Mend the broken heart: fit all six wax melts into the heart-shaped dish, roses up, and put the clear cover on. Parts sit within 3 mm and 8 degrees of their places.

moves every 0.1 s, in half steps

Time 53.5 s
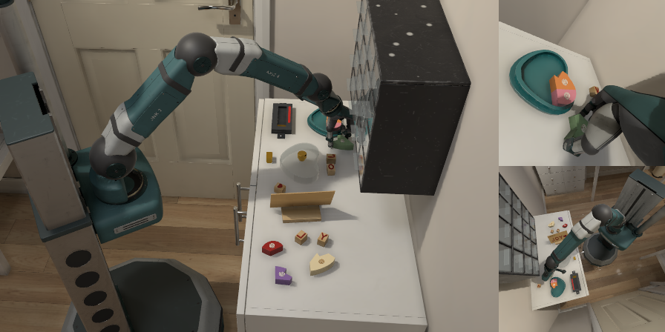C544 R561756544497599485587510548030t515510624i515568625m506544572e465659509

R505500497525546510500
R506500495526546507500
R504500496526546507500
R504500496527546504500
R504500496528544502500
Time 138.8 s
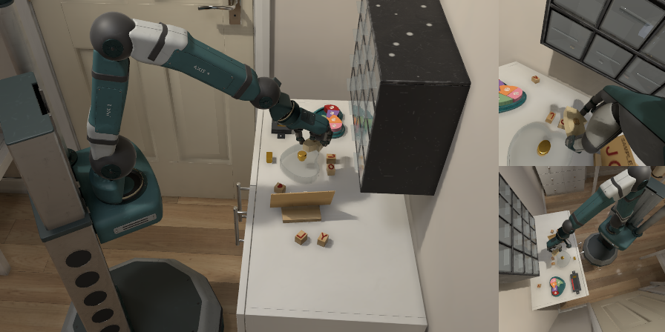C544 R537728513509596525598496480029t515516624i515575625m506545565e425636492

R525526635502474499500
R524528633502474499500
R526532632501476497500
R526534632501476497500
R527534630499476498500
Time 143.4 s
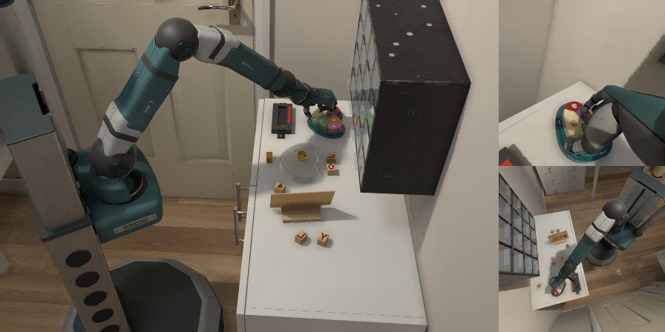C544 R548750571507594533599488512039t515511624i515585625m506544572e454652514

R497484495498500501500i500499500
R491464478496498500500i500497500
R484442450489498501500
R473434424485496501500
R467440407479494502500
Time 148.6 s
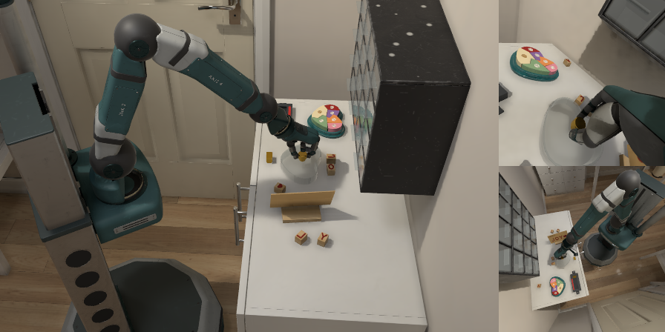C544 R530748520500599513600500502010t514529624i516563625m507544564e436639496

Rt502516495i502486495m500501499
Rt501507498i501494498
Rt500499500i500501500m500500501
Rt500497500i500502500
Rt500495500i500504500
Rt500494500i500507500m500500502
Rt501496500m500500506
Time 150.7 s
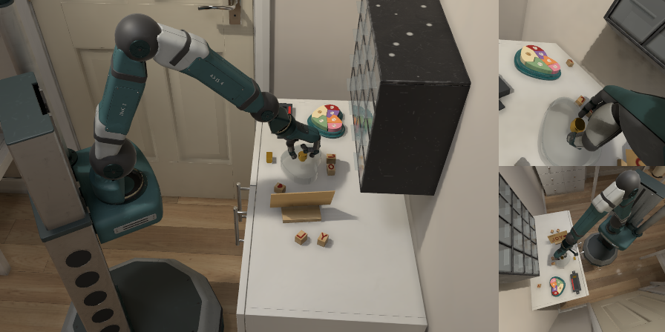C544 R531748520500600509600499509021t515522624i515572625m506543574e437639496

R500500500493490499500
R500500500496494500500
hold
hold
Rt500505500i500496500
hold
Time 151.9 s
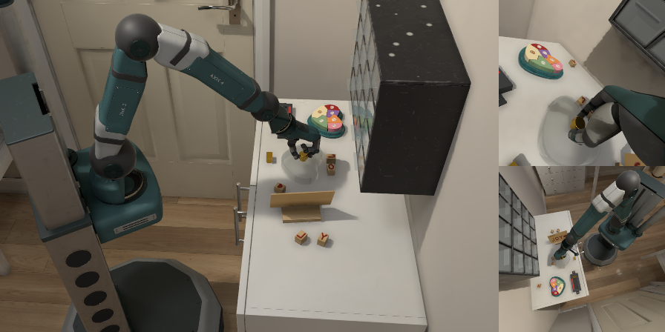C544 R531748520500600506599500512012t515528625i515566626m506543574e437639496

Rt501513496i502487496m500500497
Rt502518494i503482494
Rm500500497
Rt501517495m500500497
Rm500500497
Rm500500497
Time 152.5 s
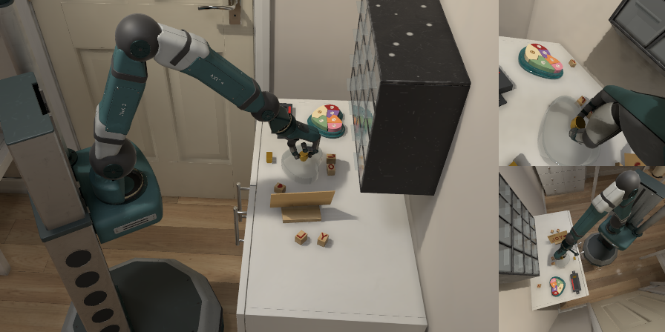C544 R531748520500600506599500512009t515529624i516564625m506543569e437639496

Rm500500497
R500496500
R500488500m500500497
R504476509500498500500
R511464521500496500500
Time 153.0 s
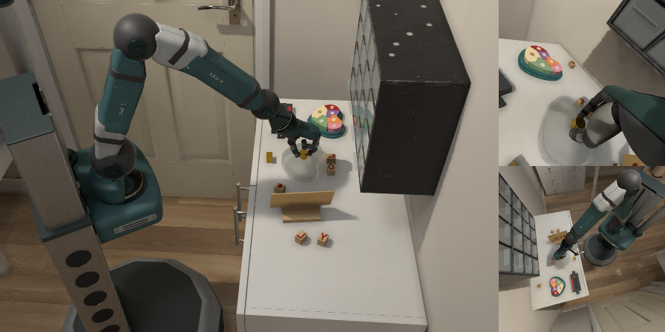C544 R531746521500600506599500512009t515530624i516564625m506543565e435639496

R522452543500492500500t502516495m500501498
R532444564501488502500
R541450582501488502500
R547464593503486501500
R548480601502486499500
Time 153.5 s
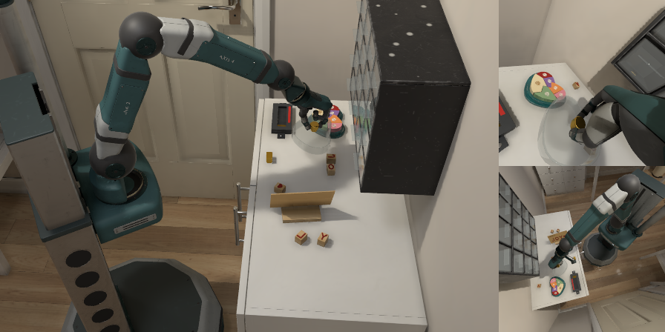C544 R540734538498600506597500522010t515530624i516564625m506544563e439640500

R550496605502486499500
R548508601502488499500
R543516595504490498500
R535518579504492498500
R527520558502494499500
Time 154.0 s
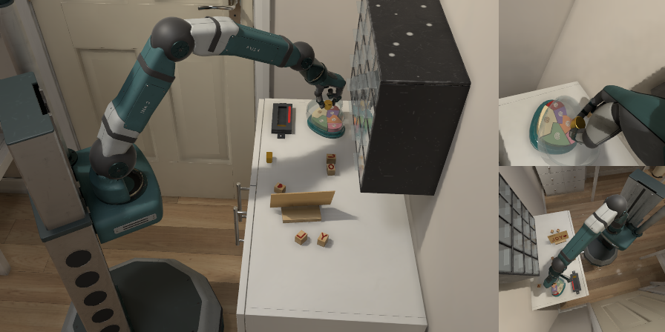C544 R552735562497600507595500533010t515530624i516564625m506544563e453650511

R516520537
R507516519
R501510506
hold
hold
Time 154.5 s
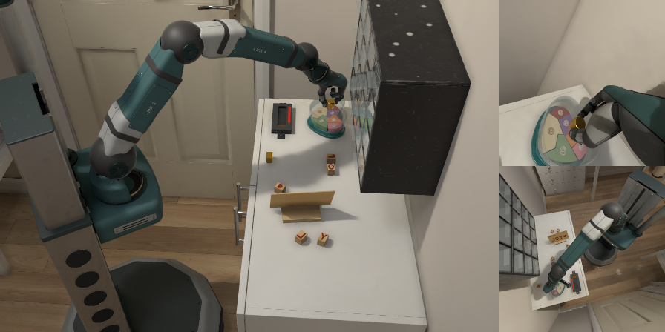C544 R554739567497600508594500534010t515530624i516564625m506544563e457653514

hold
hold
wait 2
R500508500502500499500
R497516499502502499500
R497522499
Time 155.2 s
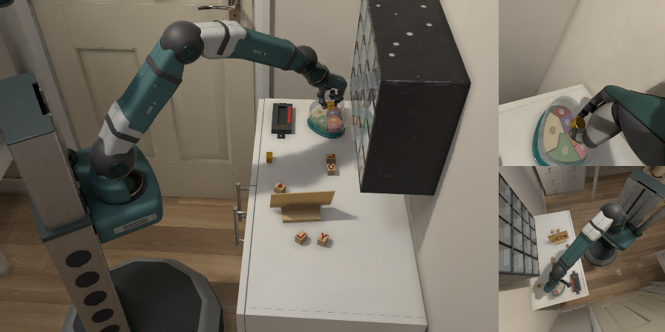C544 R554741567498600509594499533010t515530624i516564625m506544563e457654514

R499522498
R499520498
R500516500
R500512500
R500510500
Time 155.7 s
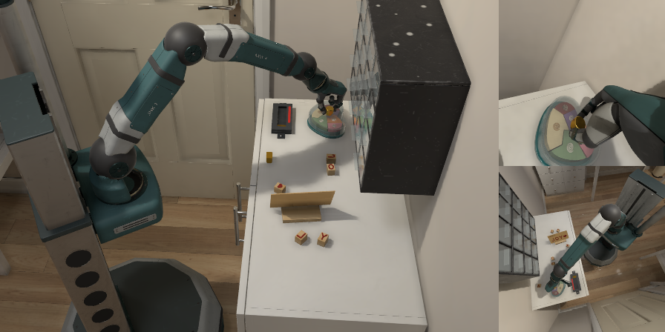C544 R554746567498600509594499533010t515529624i516564625m506544563e458655515

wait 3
Rt501508498i501492498
Rt499500500i500500501
Rt500498500i500502500
Rt500496500i500504500
Rt500489500i500511499m500499503
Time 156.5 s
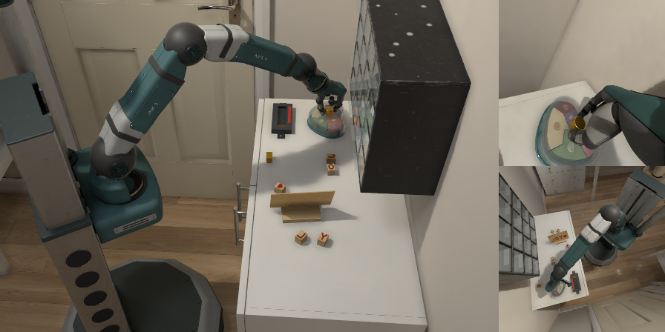C544 R554747567498600509594499533015t515526624i516567625m506544563e458655515

Rt500486500i500514500m500500506
Rt500490500i500510500m500498507
Ri499504500m500500506
Rm500500505
Rm500501504
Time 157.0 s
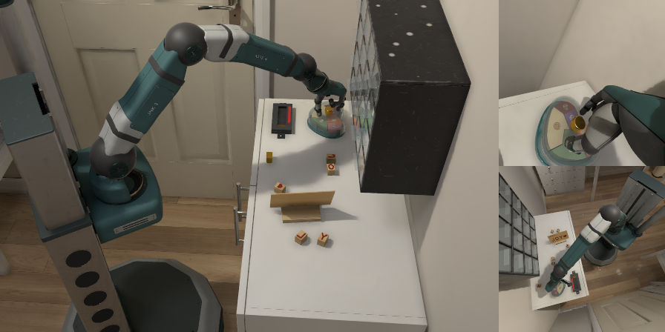C544 R554747567498600509594499533032t515514624i515579625m506543572e458655515

R500494500
R500482500
R497460499
R494432496
R484414490
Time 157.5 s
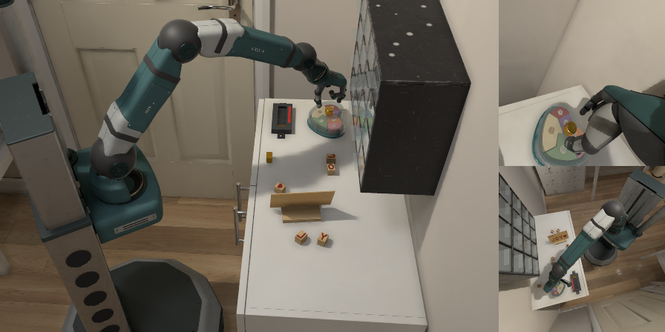C544 R553736567498600509594499533032t515514624i515579625m506544574e455652514

R470410484
R464434482
R464472482
R476500488
R488504495
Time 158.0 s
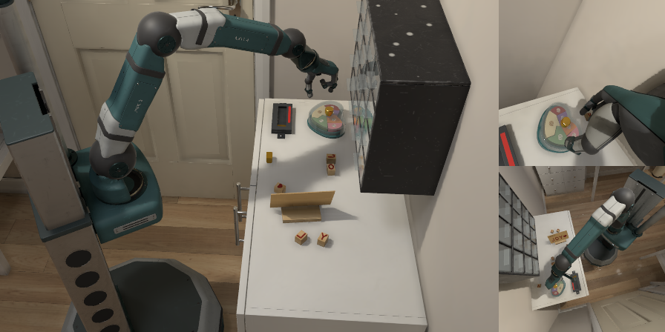C544 R545725563498600509594499533032t515514624i515579625m506544574e445645509

hold
hold
hold
hold
hold
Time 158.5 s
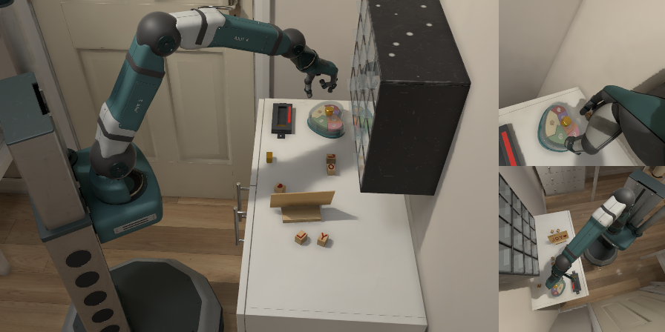C544 R545725563498600509594499533032t515514624i515579625m506544574e445645509

hold
hold
hold
hold
hold
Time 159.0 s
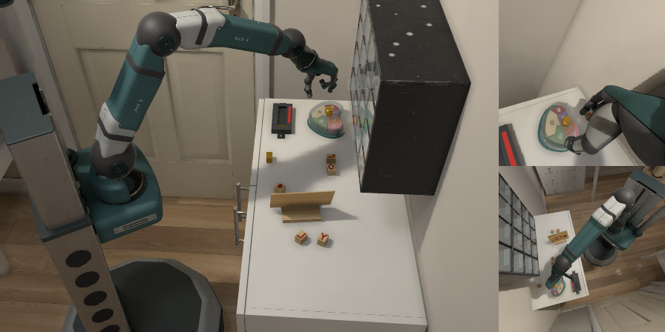C544 R545725563498600509594499533032t515514624i515579625m506544574e445645509

done
